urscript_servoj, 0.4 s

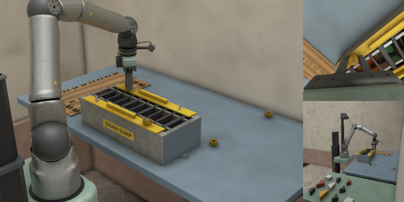R joints 119 -26 127 101 23 65 -144, 495 176 125, -1 0 -100, -57 -82 0, 37. Torso joints 397. Base. Camera -528 -1010 777, 63 65 -42, 72 -70 -2
servoj([2.0723, -0.4605, 2.2245, 1.7545, 0.4052, 1.1355, -2.5100])
rq_move(169)
set_torso([0.397])
set_base([0.000, 0.000, 0.0000])

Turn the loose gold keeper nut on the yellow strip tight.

servoj([2.0967, -0.4478, 2.2622, 1.7531, 0.3821, 1.1297, -2.6918])
rq_move(255)
